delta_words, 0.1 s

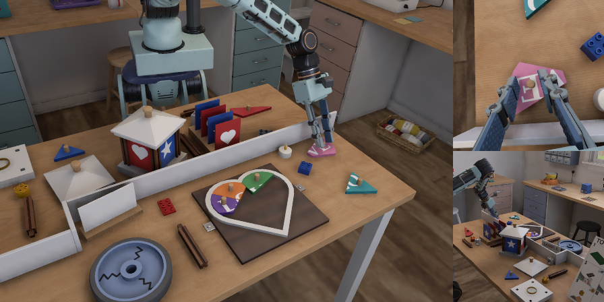R 313 632 883, 31 86 -40, -78 -1 -63, 33. Base. Camera 674, 3 62 79, 100 -4 0

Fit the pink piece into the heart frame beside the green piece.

R down 3 tipaway 0 B500500500
